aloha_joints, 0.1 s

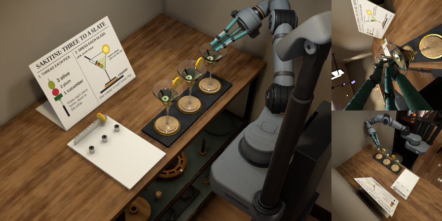R joints 82 -27 56 57 1 136 59, 458 -304 238, 33 84 -43, 37 -53 -76, 19. Torso joints 813. Camera -268 945 1369, 42 -54 -73, -78 -62 1
[1.426, -0.466, 0.970, 1.003, 0.011, 2.379, 1.038, 0.15, 0.813]

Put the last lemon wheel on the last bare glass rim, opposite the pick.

[1.375, -0.452, 0.920, 0.893, -0.137, 2.556, 1.014, 0.15, 0.813]
